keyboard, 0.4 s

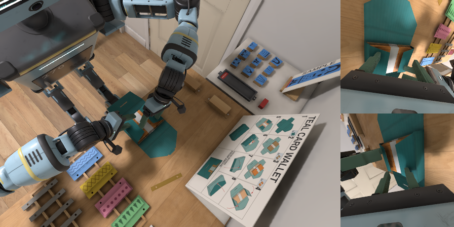R -112 666 264, 52 67 53, -46 74 -49, 40. L -31 660 265, -34 87 -36, -60 -49 -63, 88. Base. Camera 1510, 7 91 41, 100 -8 0

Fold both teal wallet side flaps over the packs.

L> a8 f15 s9 i14 l13
